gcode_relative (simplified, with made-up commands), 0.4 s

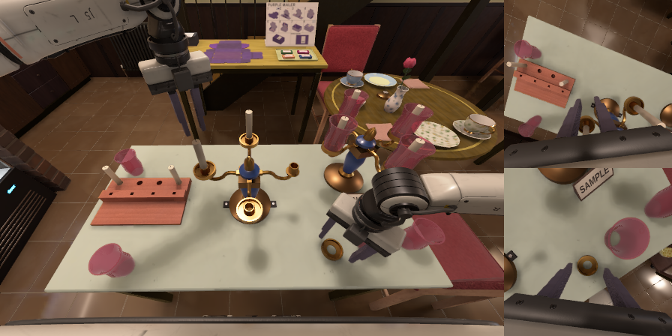R 302 -228 51, 0 0 -100, -70 -71 0, 76. L 540 153 251, 1 0 -100, 51 -86 0, 31. Base. Head 0 50. Camera 147 0 552, 64 0 -77, 0 -100 0

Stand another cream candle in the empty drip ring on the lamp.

T2 G91 G1 X-10.8 Y64.9 Z-59.7
